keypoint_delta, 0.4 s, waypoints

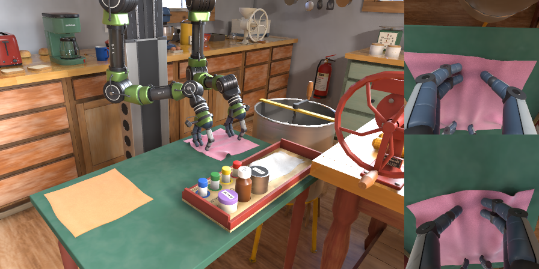R 15 565 1146, 1 100 0, -63 0 78, 33, tips 0 -26 146, 12 25 147, -12 23 147. L 162 565 1255, 1 100 0, 64 0 -76, 32, tips 0 25 146, 12 -26 147, -12 -23 147. Base. Camera 582, 1 41 91, 100 -2 0

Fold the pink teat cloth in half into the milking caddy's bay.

R500503500495500505503500497t500504498i500496499m500492499 L500503500496500505502500497t500499499i500503499m500508500 B500500500
